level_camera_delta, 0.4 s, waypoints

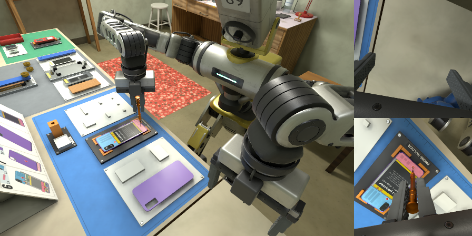R -108 423 524, 0 100 0, 99 0 11, 13. L 126 346 171, 0 100 0, 73 0 -68, 110. Base. Camera 523, 3 66 75, 100 -4 0

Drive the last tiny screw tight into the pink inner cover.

R500500500500502500487 L500500500 B500500500
